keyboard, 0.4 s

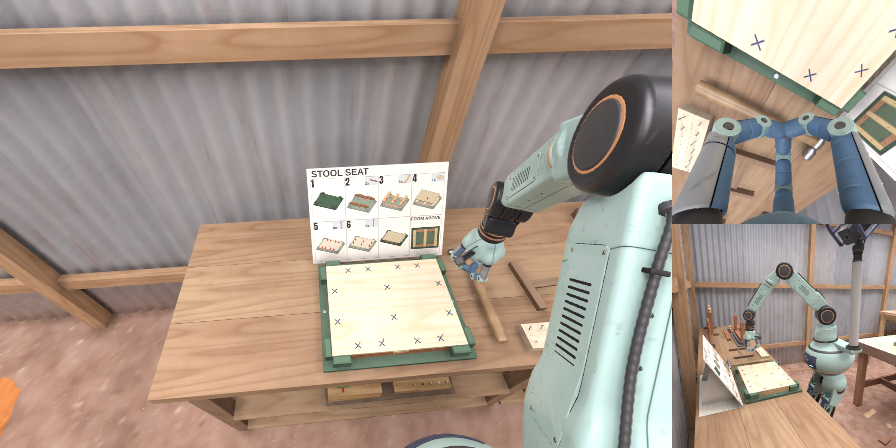R 353 660 427, 1 100 -1, -7 1 100, 0, tips 0 -5 132, 7 3 132, -6 3 132. Base. Head -5 48. Camera 1564, 0 74 67, 100 0 0

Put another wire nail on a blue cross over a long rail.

> a88 f8 w57 z19
